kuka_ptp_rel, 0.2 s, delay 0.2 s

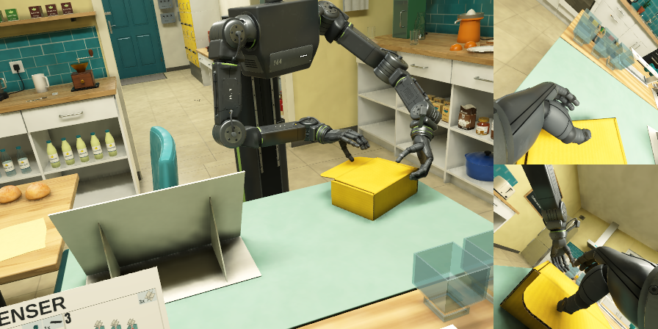R joints 6 18 -76 102 -74 -68 92, 378 37 118, 71 10 -69, 69 9 72, 67, tips 13 1 105, 18 80 106, 3 79 105, -11 80 102, -23 81 89. L joints 44 30 -67 69 97 -33 50, 557 35 117, -21 -91 -36, -83 -3 55, 45, tips 13 -10 105, 18 -68 105, 4 -68 105, -10 -68 102, -23 -70 92. Torso joints 808. Base. Camera 1196 -939 636, -77 51 -39, 58 80 -11

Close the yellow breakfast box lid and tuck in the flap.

R: PTP_REL {A1 0.81, A2 -0.57, A3 -0.81, A4 -4.05, A5 -3.79, A6 -0.12, A7 4.70}
R: GRIP(71.4)
L: PTP_REL {A1 -0.02, A2 -0.06, A3 0.00, A4 -0.02, A5 -0.10, A6 0.01, A7 0.08}
L: GRIP(45.4)
